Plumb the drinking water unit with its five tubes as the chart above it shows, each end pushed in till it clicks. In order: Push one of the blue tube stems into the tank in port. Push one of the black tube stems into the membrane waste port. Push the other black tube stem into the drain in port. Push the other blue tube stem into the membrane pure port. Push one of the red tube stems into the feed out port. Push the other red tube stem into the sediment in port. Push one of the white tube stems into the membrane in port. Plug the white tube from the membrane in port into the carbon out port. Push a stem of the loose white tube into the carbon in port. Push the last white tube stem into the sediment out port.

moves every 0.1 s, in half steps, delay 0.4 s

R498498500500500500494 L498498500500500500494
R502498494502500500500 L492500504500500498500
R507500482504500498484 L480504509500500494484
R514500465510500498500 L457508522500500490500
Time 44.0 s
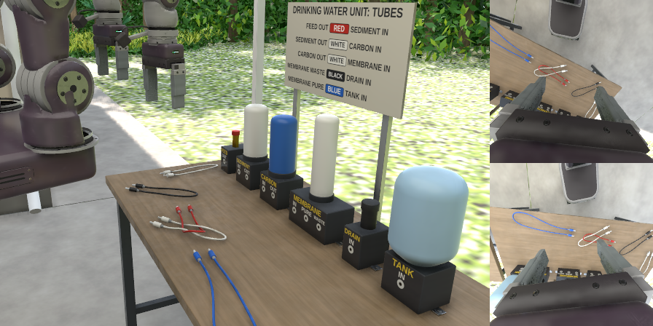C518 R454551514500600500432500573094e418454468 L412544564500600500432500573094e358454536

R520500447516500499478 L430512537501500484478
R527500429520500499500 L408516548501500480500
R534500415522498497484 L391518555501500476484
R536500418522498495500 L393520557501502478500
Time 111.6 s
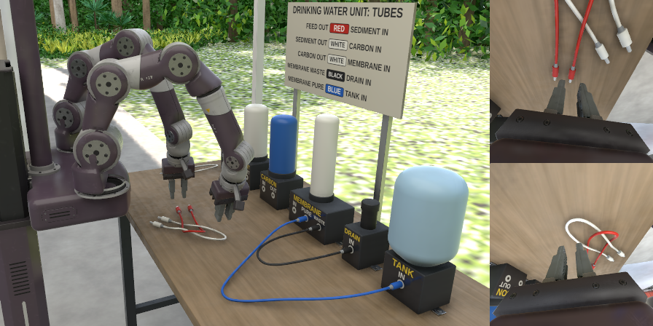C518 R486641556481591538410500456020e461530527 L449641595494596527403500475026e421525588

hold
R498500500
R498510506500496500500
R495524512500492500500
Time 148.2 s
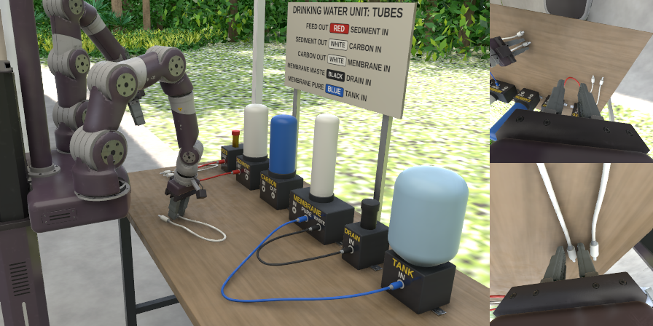C518 R447655588475595519438500421025e447535559 L411596646529595491460520590028e371499602

hold
hold
hold
R498498500500500500497
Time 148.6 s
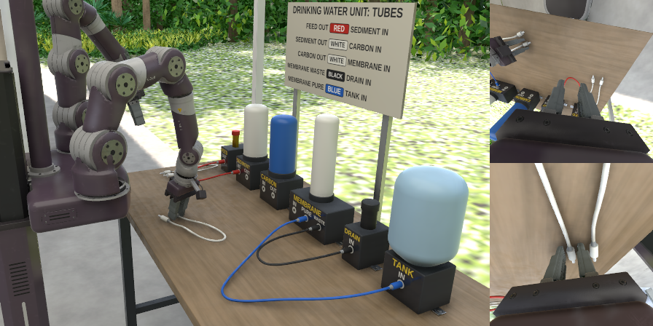C518 R447656588476595519438500421025e447535558 L411596646529595491460520590028e371499602

hold
R500500500500500500478
hold
hold
hold
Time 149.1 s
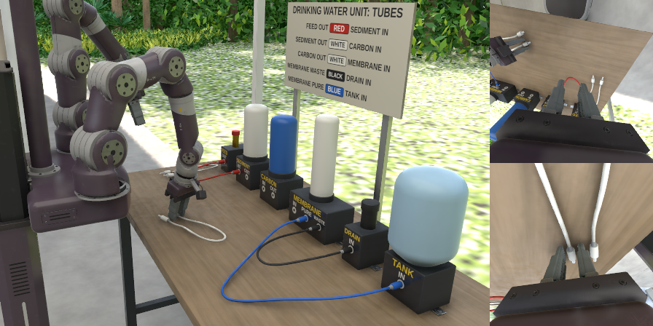C518 R447656588476595519438500421021e447535559 L411596646529595491460520590028e371499602

R500498498
R502488498498500498500
R504474498496500496500
R506452496492500490500
R508430494489500485500
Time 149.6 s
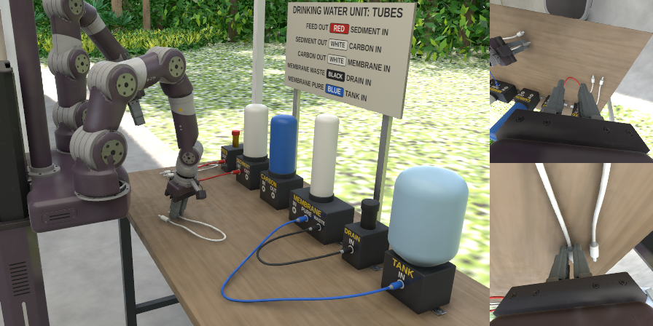C518 R447656588476595519438500421013e447535559 L411596646529595491460520590028e371499602

R512414497487502483500
R516406497485508483500
R526410495485522485500
R536420494485536487500
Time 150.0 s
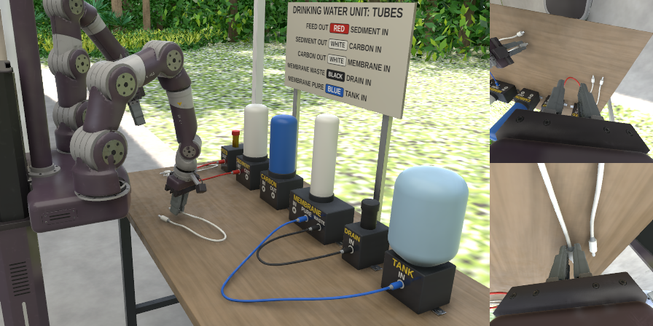C518 R448650588480597516438500421013e445529558 L411596646529595491460520590028e371499602

R546434494488552491500
R552448494492566496500
R556464495494574498500
R556476495496576498500
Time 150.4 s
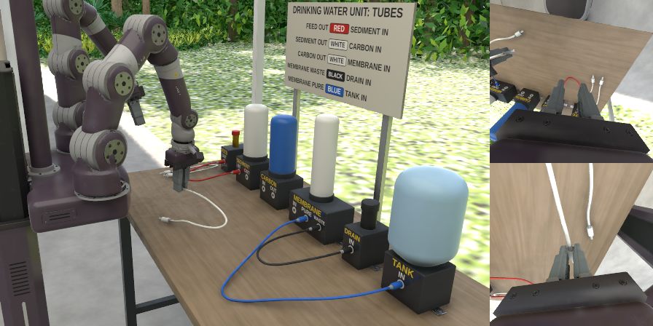C518 R451633587491599508434500425013e436514552 L411596646529595491460520590028e371499602

R556488495498576498500
R554496494500576500500
R554502496500576498500
R556508497502576498500
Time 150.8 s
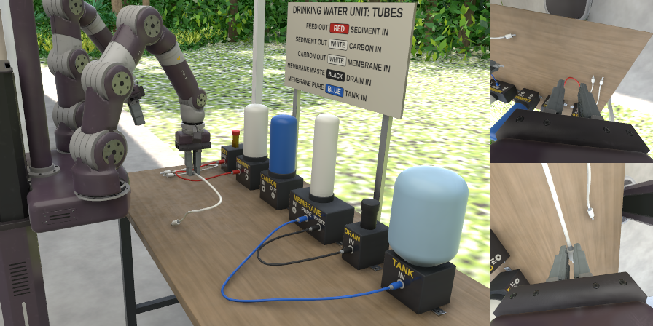C518 R461620586498600503409500458013e435510547 L411596646529595491460520590028e371499602

R556522497506574496500
R556536499510572492500
R556550499513570487500
R558558499515568485500
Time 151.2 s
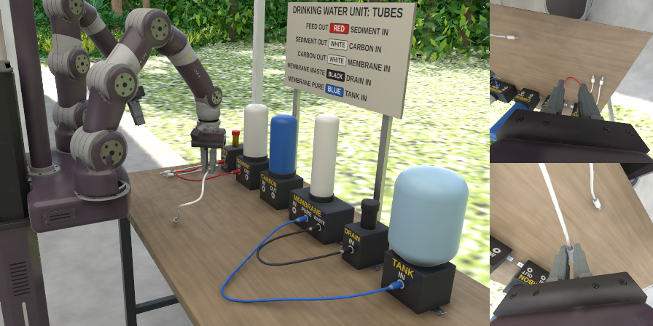C518 R475618585500600502402499521013e441512547 L411596646529595491460520590028e371499602

R564556501513556485500
R570548505511540484500
R576536509509524486500
R580524512505512488500
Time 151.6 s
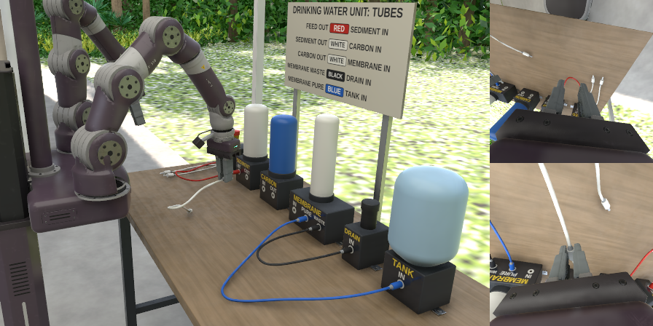C518 R488625585507600507428500570013e448517549 L411596646529595491460520590028e371499602

R576518511502504490500
R566512511504500492500
R548506508
R528504503502498496500
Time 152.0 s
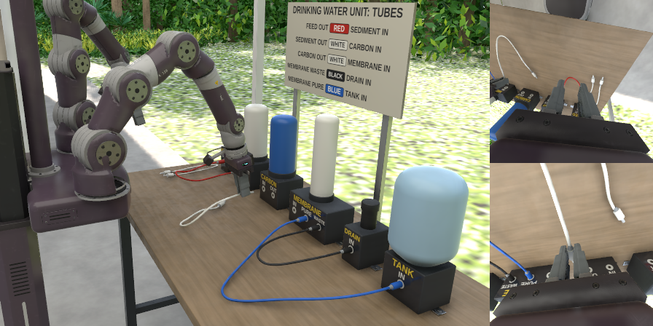C518 R501636586518598510453499588013e457526553 L411596646529595491460520590028e371499602

R512500501
R504498500
R500498500
hold
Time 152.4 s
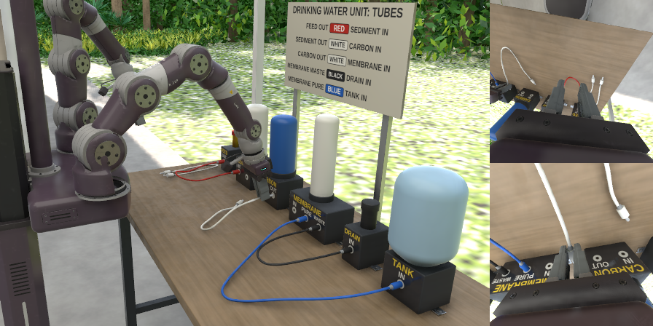C518 R517640589524596512456499590013e464533554 L411596646529595491460520590028e371499602

hold
hold
hold
hold
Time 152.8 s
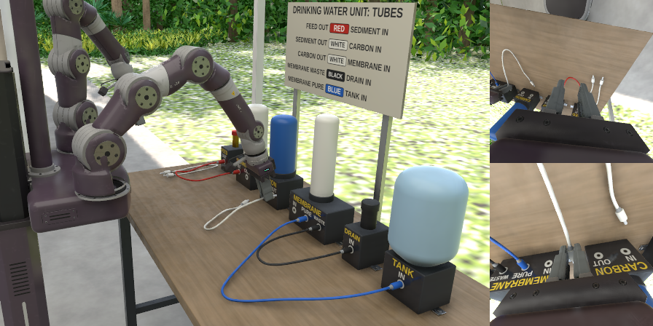C518 R519640589525596513456500590013e465534554 L411596646529595491460520590028e371499602

R498498500
hold
hold
R498498498
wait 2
R502500492
R507504484
R515510473
R524514461
R528516453
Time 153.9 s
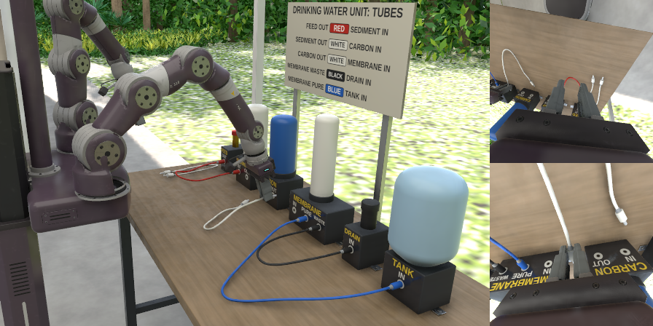C518 R519640590525596513456500590013e465534554 L411596646529595491460520590028e371499602

R530518451498500498500
R528514461
R525510473
R519506485
